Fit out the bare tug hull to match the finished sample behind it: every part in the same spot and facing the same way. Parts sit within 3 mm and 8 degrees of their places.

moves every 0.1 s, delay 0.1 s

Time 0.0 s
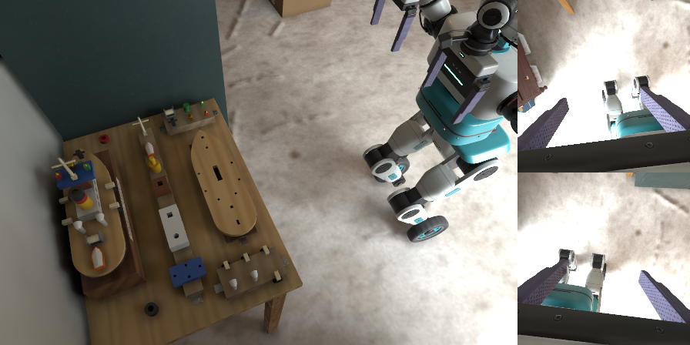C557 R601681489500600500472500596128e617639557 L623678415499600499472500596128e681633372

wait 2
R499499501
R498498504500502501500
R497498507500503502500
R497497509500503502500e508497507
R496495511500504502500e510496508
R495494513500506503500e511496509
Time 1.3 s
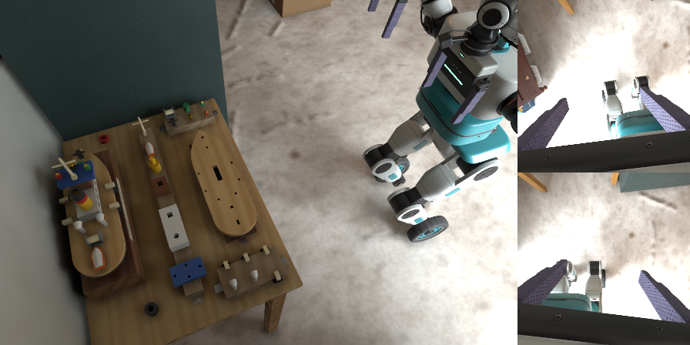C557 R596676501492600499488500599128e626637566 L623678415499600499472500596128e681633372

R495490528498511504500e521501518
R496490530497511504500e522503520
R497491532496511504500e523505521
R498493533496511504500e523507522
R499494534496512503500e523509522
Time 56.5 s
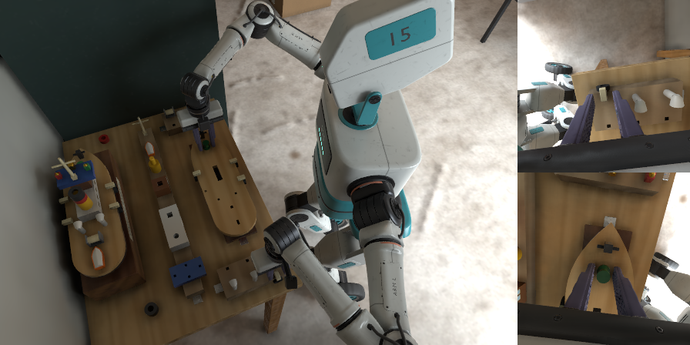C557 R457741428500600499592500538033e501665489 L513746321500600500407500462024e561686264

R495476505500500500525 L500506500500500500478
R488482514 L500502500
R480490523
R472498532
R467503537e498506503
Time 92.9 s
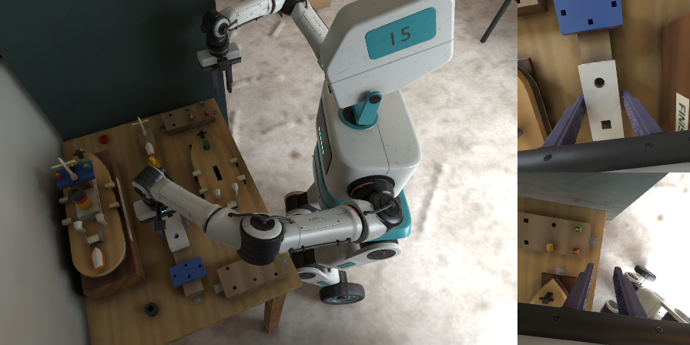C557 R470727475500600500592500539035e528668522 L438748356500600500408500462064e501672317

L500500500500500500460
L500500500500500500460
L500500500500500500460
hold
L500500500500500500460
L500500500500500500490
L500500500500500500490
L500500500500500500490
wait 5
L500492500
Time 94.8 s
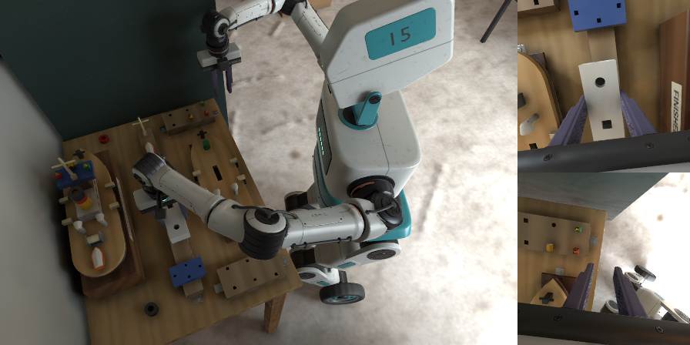C557 R470727475500600500592500539035e528668522 L440739359500600500408500462054e502667318

L526478541e504482514
L528481542e504484516
L528483543e504486518
L528484543e503487521
L528488543e503489522
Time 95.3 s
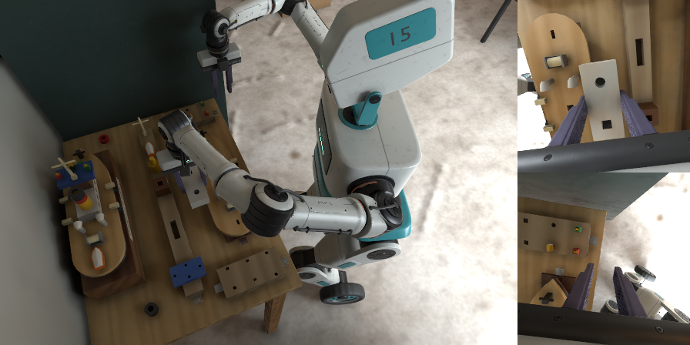C557 R470727475500600500592500539035e528668522 L455726383500600500408500462054e504657326

L528495542e502491523
L523506535
L517515526
L510519515
L504518507
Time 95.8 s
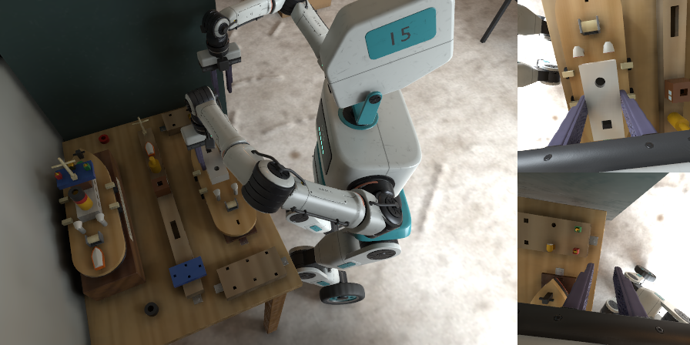C557 R470727475500600500592500539035e528668522 L467729401500600500407500462054e505654337

L501511502
hold
hold
hold
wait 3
L500505500
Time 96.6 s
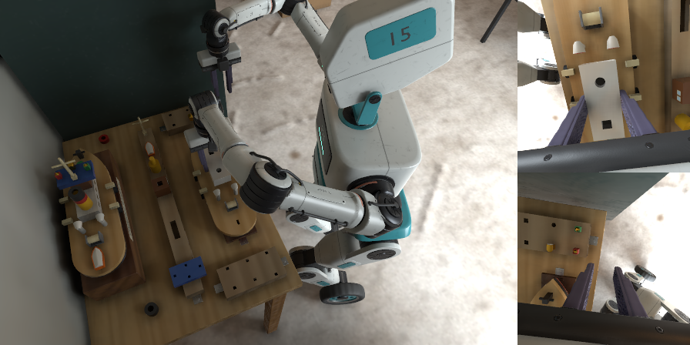C557 R470727475500600500592500539035e528668522 L468733402500600500408500462054e504656337

L500511500
L501512500
L501509500
L500506499
L500504500
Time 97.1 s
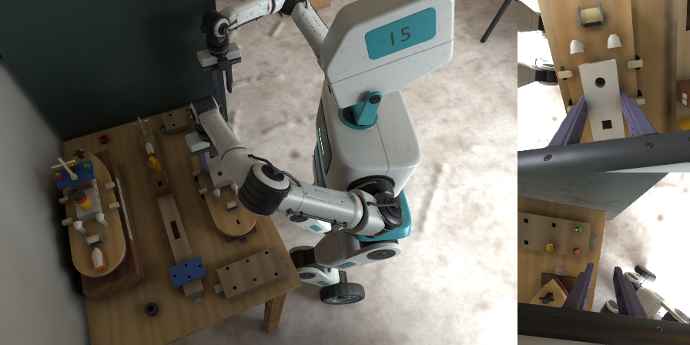C557 R470727475500600500592500539035e528668522 L468738402500600500408500462054e503658337

L500504500
L500505500
L500505500499500500500
hold
hold
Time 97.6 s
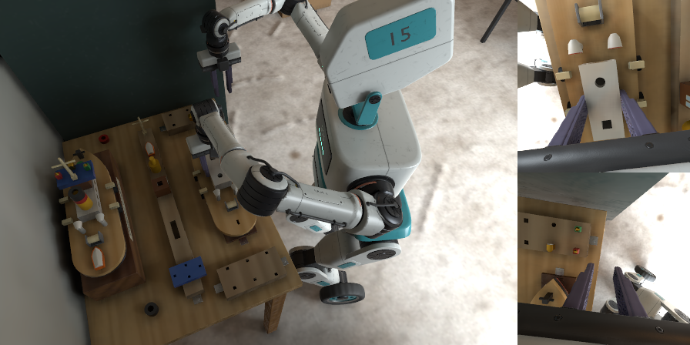C557 R470727475500600500592500539035e528668522 L468740402500600500408500462054e502659337

hold
L500501500
L500504500500500500510
L500504500
hold
hold
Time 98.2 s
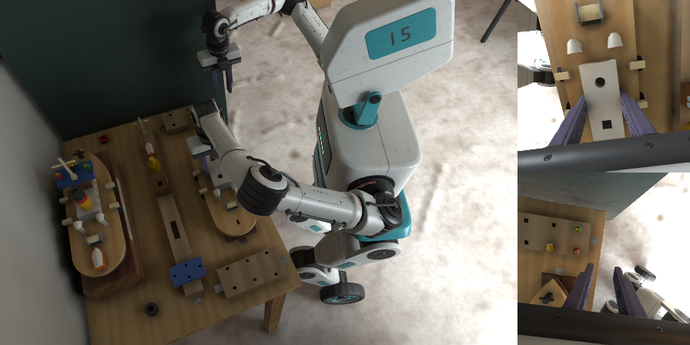C557 R470727475500600500592500539035e528668522 L468741402500600499407500462057e502659337

L500499500
L500492500
L500485500500501501500
L498480500500504501500
L496479499500508501504
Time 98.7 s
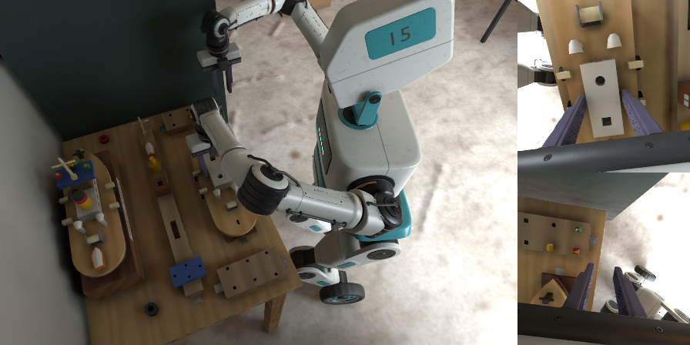C557 R470727475500600500592500539035e528668522 L468738402500600499407499462064e503658337

L491483497499513501500
L486489496499517502500
L483494496499518502500
L481496495499518502500
L480498495498518502500
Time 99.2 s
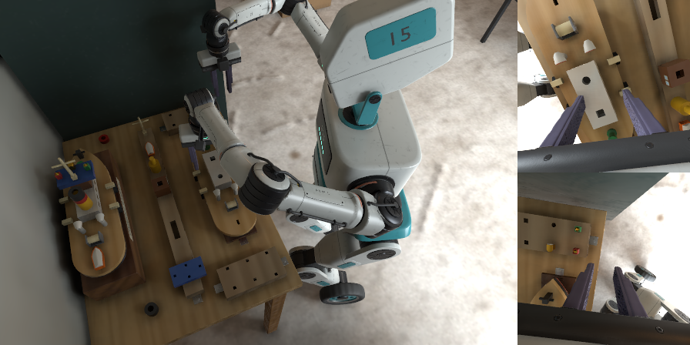C557 R470727475500600500592500539035e528668522 L462730401497600498401497487068e503658337

L481500495498518502500
L480500495498518502500e498504506
L480500495498518502500
L480501495498518502500
L480502495498518502500
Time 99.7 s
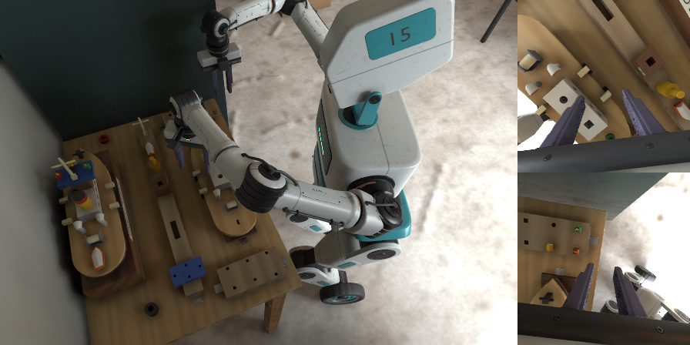C557 R471727475500600500592500539035e528668522 L451729398493600497402494521068e501661340

L480502495498518502500
L480502496497518502500
L480502495497518502500
L481502495497518502500
L481503495497518501500
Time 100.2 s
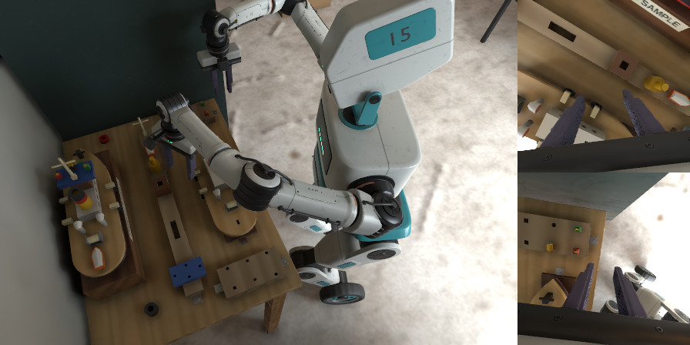C557 R470727475500600500592500539035e528668522 L440730395489599495416493553068e499665343

L480503495497518501500
L480504495497518502500
L481505495496518502500
L482506496496518502500
L483508496496518502500
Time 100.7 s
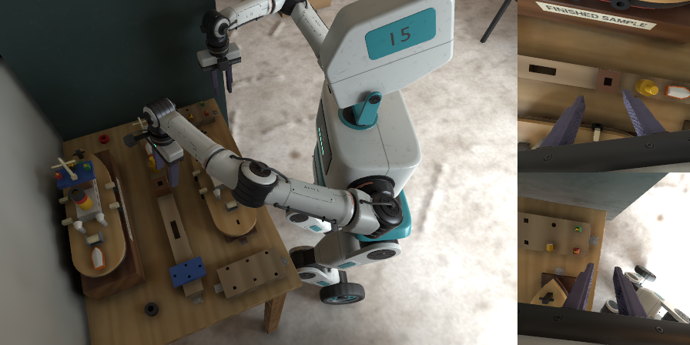C557 R470726475500600500592500539035e528668522 L430732392485599494439496579068e498671349

L486511496496517501500
L490512498497514501500
L494507500498508501500
hold
L500500500
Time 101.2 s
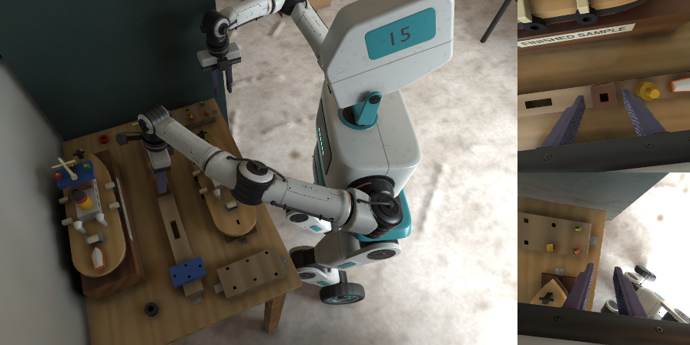C557 R470727475500600500592500539035e528668522 L423737391481598492462500592068e497675352

hold
hold
L500500500
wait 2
L500508500501500500488
L500517500
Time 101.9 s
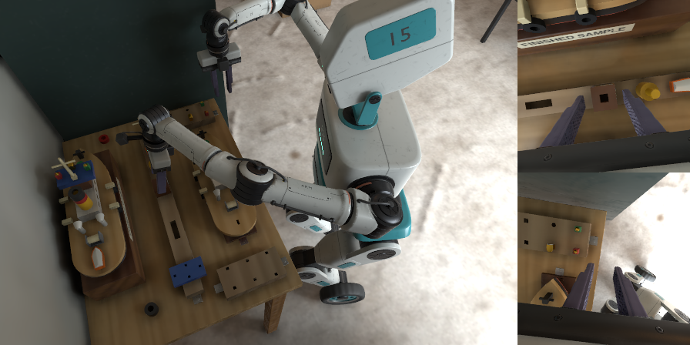C557 R470727475500600500592500539035e528668522 L423737391481598492462500593068e497675352

L500521500500499500500
L500519500
L500513501
L500506500
hold
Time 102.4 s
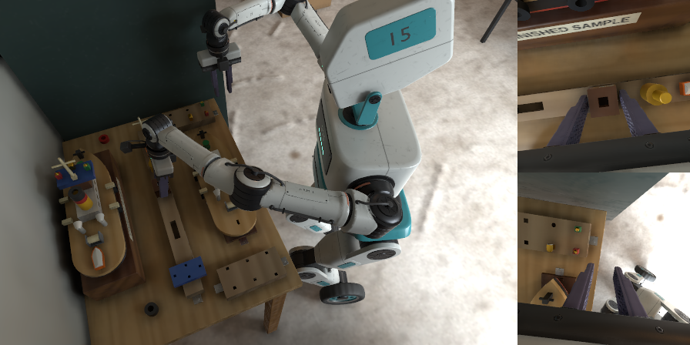C557 R470727475500600500592500539035e528668522 L423746391481598492461500592056e496679350

hold
L500500500500500500460
L500500500500500500460
L500500500500500500490
L500500500500500500490
L500500500500500500490
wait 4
L500492500
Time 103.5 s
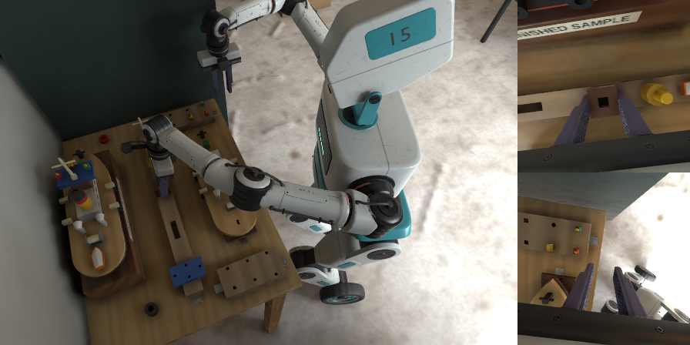C557 R470727475500600500592500539035e528668522 L423747391481598492461500592045e496679350

L501484501
L508478504
L517477508
L528476513
L538476518e508472489
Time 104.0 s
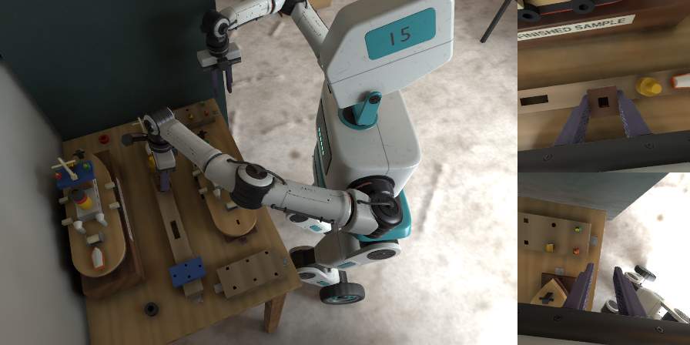C557 R470727475500600500592500539035e528668522 L427738393480598492461500592045e497674349

L543476521e510472492
L545477521500501499500e510475496
L544479521
L540482519
L531490515
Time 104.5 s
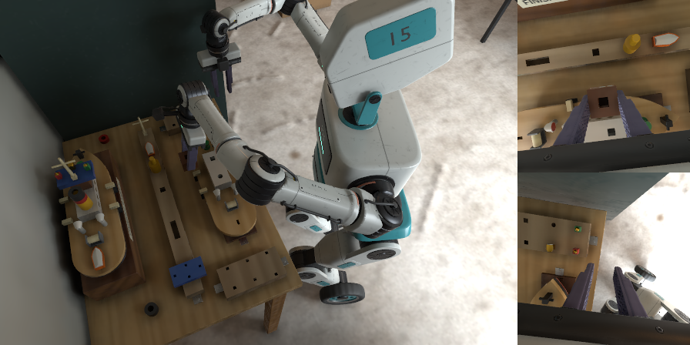C557 R470727475500600500592500539035e528668522 L449726403480598492462500593045e502660344

L520497510
L510500505
L503500502500500499500
hold
hold
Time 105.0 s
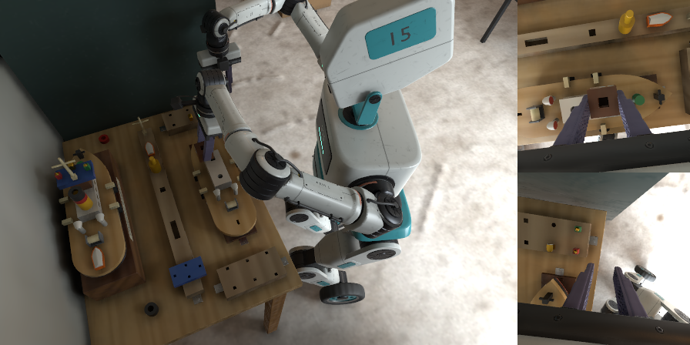C557 R470727475500600500592500539035e528668522 L459723408481598492462500593045e504657345

hold
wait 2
L507502503
L514504506
L513506506500500501500
L508508503
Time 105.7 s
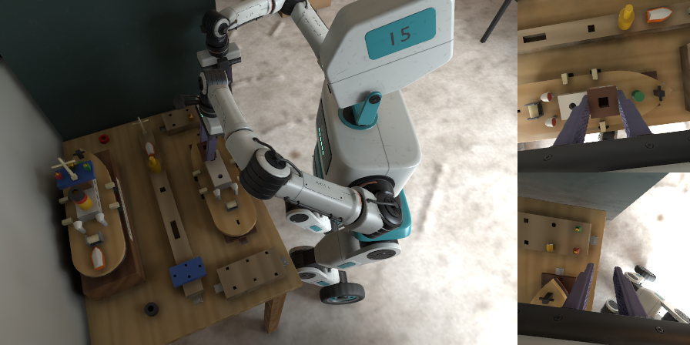C557 R470727475500600500592500539035e528668522 L462724409481598492462500593045e504656346

L504509501
L501508500
L500506500
L500505500
L500505500
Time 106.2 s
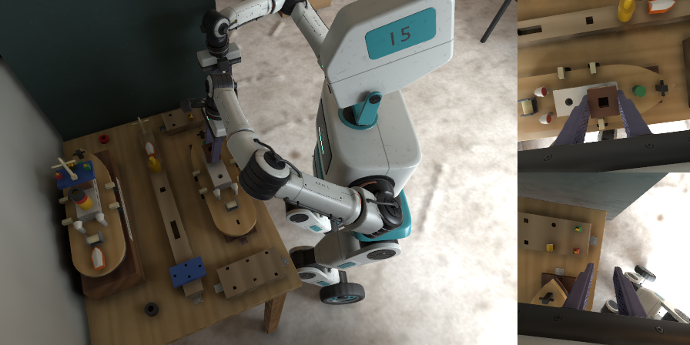C557 R470727475500600500592500539035e528668522 L464729410481598492462500593045e503657345

L500505500
hold
hold
hold
L500503500
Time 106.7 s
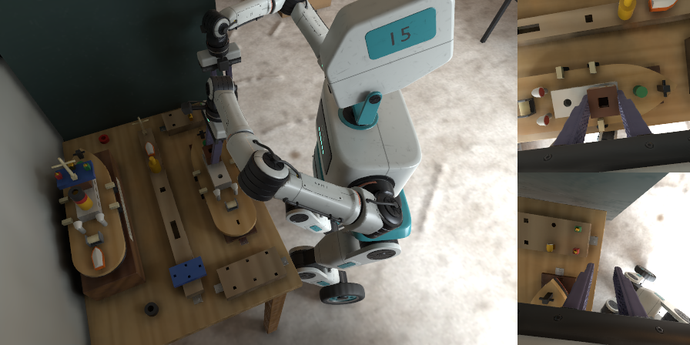C557 R470727475500600500592500539035e528668522 L464730410480598492462500593045e503658345

L500505500500500500510
hold
L500501500
hold
hold
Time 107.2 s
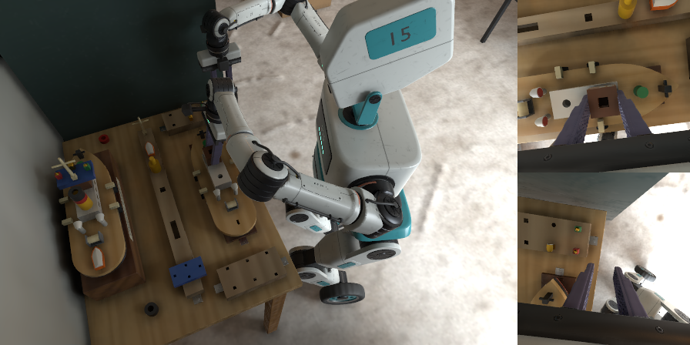C557 R470727475500600500592500539035e528668522 L464732410480598492462500593049e502659345

hold
L500499500
L500492500
L500484500
L500476498
L499472495500500499500
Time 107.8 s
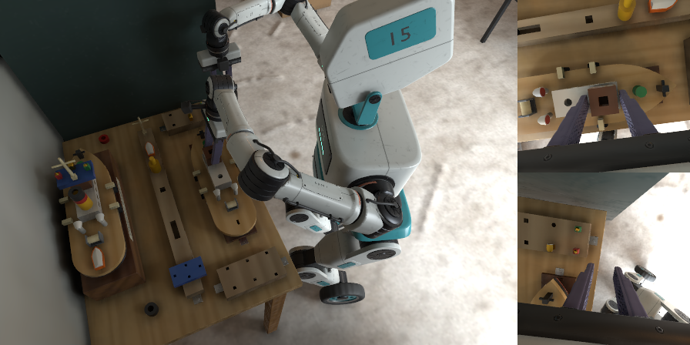C557 R470727475500600500592500539035e528668522 L464728410480598492462500593055e503657345

L497478485500500498500
L496487474501500498521e504493478
L494497461501500498500
L493504453501500497500
L492511449501500496500
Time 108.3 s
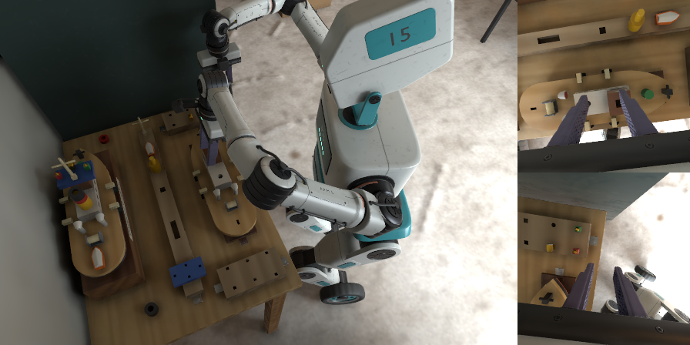C557 R471727475500600500592500539035e528669522 L462719399483598493462500593055e505654336

L492515449501500496500
L492516449501500497500
L493516449501500497500e508510462
L493515450501500497500
L492515450501500497500
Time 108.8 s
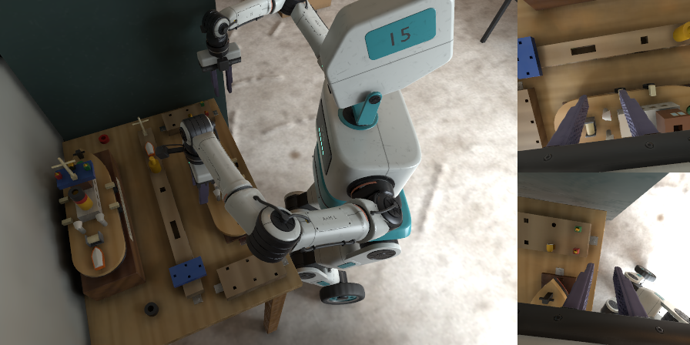C557 R470727475500600500592500539035e528668522 L458726374488599496463499593056e508660312

L492516449500500496500
L492516449500500496500
L492515450501499497500
L492515450501499497500e512511478
L493516452501500497500
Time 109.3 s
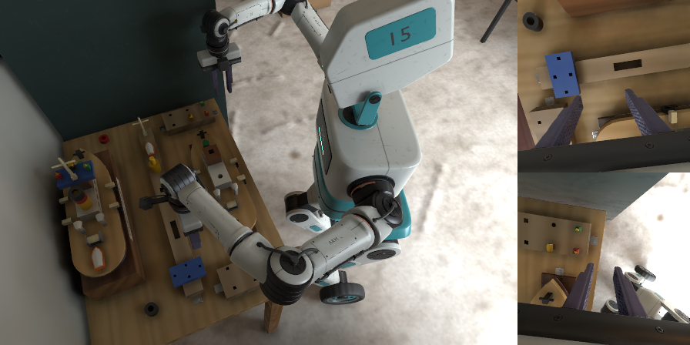C557 R470727475500600500592500539035e528668522 L454735344495600499462500593076e513668295

L494516457501500497500
L495515469
L497512481500500499500
L499507491
hold
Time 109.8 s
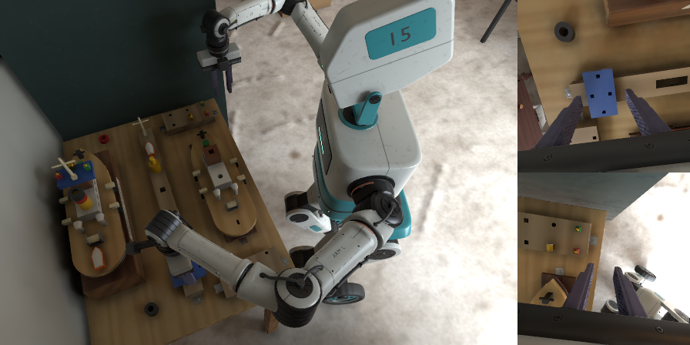C557 R470727475500600500592500539035e528668522 L451743324500600501462499593076e517674288

hold
hold
hold
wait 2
L499509501500500500488
L499517501
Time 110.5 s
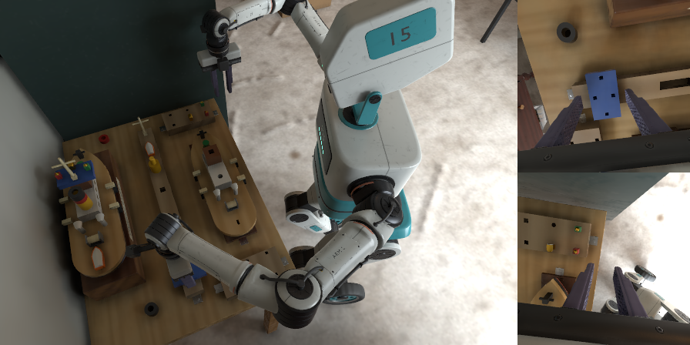C557 R470727475500600500592500539035e528668522 L451744324500600500462500593076e517674288

L500515500
L500507499
hold
hold
L500500500500500500460
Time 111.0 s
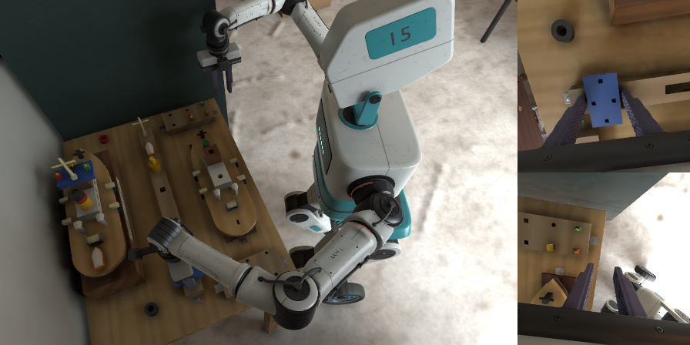C557 R471727475500600500592500539035e528668522 L451749324500600500462500593064e517677288

L500500500500500500460
L500500500500500500490
L500500500500500500490
L500500500500500500490
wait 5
L500492500
L500484502
L500480509
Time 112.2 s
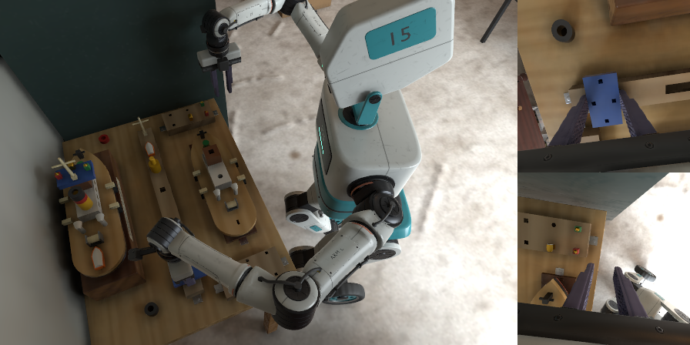C557 R470727475500600500592500539035e528668522 L451748324500600500462500593053e517676288

L501480517
L502480530e493486514
L504481541e489484520
L504482548
L504483551
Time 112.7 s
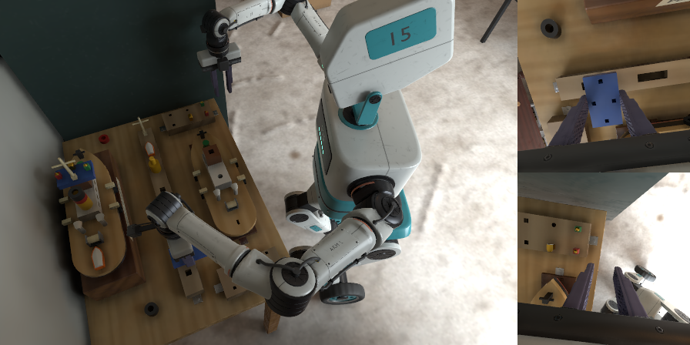C557 R470726475500600500592500539035e528668522 L451738333500600500462500593053e514670294

L504483551
L504483551
L504483551e488487535
L504483552
L504483551
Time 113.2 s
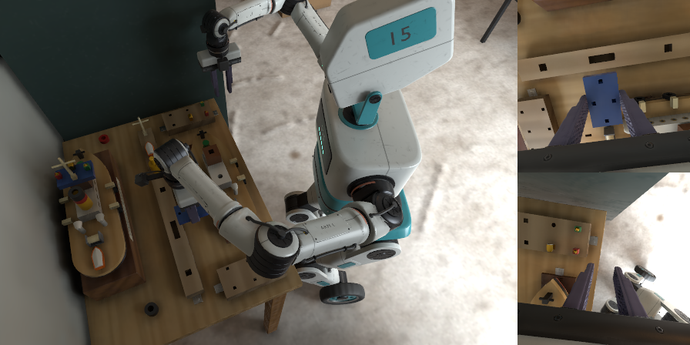C557 R470727475500600500592500539035e528668522 L454728364500600500462500593053e506664310

L504483551
L504483551
L504484551
L504486548
L503488544
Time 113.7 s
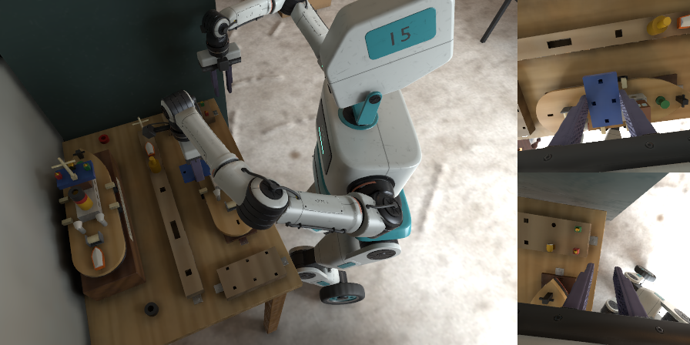C557 R470727475500600500592500539035e528668522 L456720389500600500462500593053e502660333

L503494533
L502500522e502499521
L500502510
hold
L500500500
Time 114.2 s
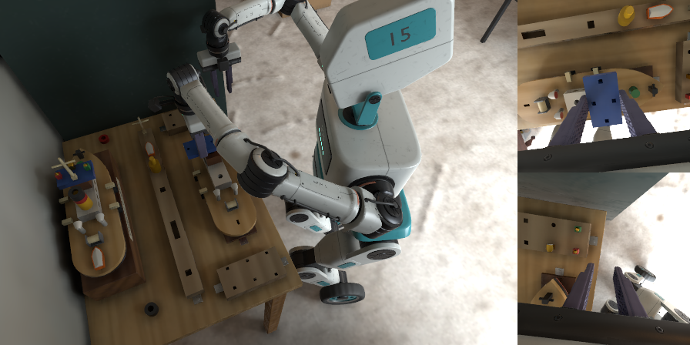C557 R471727475500600500592500539035e528668522 L457716407500600500462500593053e502660348

hold
hold
hold
hold
L509502504
L518504508499501500500
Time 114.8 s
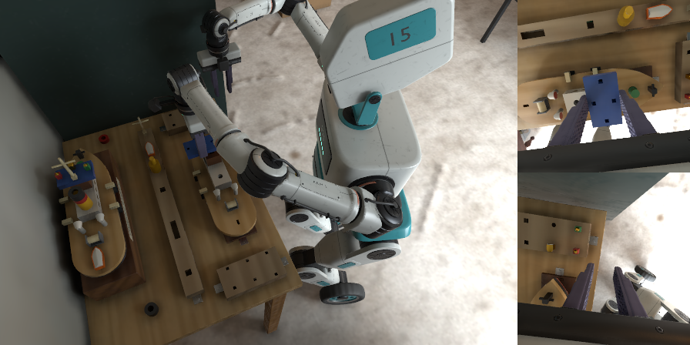C557 R470727475500600500592500539035e528668522 L458717408500600500462500593053e502660348

L518506507
L511508505
L505509502
L501508500
L500506500
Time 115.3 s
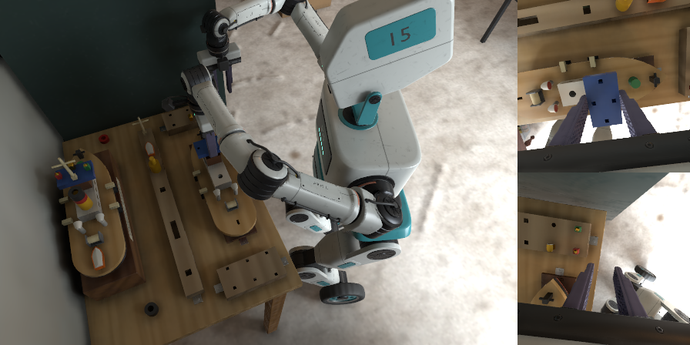C557 R470727475500600500592500539035e528668522 L464721410500600499463500593053e502659347

L500505500
L500505500
L500505500
L500503500
hold
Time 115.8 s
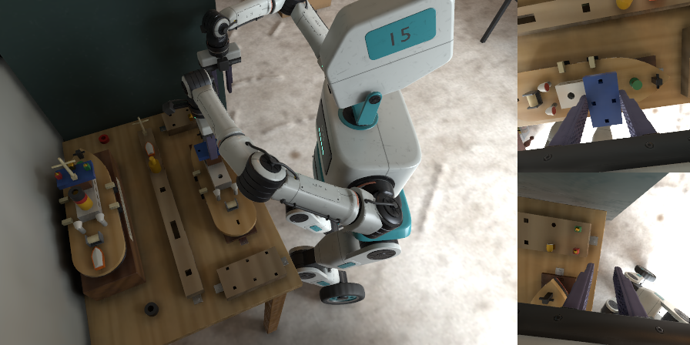C557 R470727475500600500592500539035e528668522 L464723410500600500463500593053e502660346

L500500500
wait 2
L500502500
L500505500500500500510
hold
L500501500
hold
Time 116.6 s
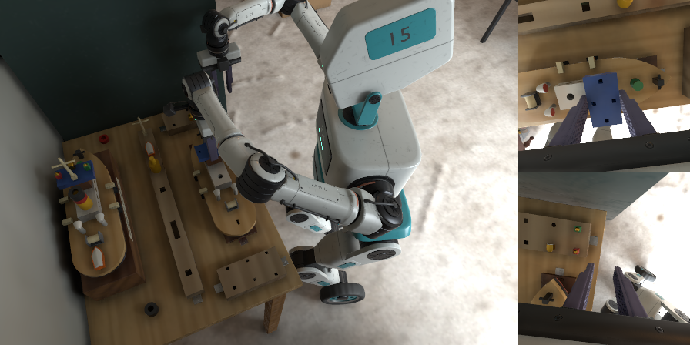C557 R470727475500600500592500539035e528668522 L464725410500600500463500593053e501661346

hold
hold
R499500500 L500499500
R494504499 L500493500
R489509497 L499486499
R482514495 L496482494
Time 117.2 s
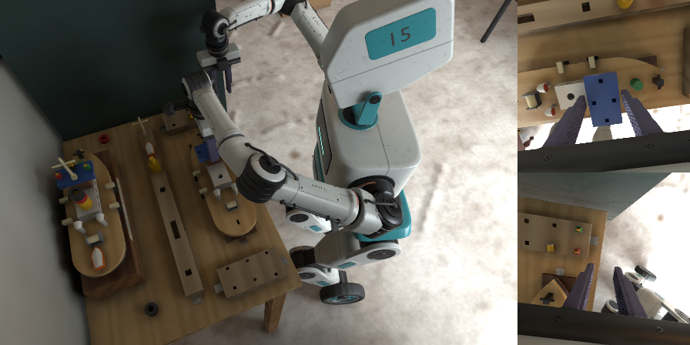C557 R469727475500600500592500539035e527669522 L464724410500600500463500593063e502661346

R475519494 L492483487500499500493
R471523493 L485489476
R471524493500501500500 L479495466
R478520495 L476501459500499500500
R488515498 L474505456e499503477
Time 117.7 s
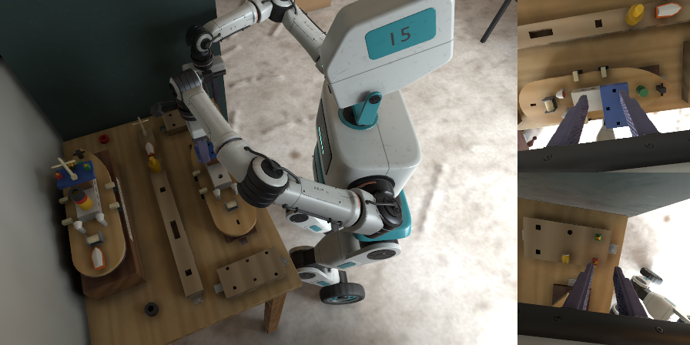C557 R456738471501600500592499538035e517671515 L458717401500600500462500593056e502659341

R495508499 L474506456500499500500
L473506456500499500500
L473507455
R500500500 L473507455500499500500
L473507456
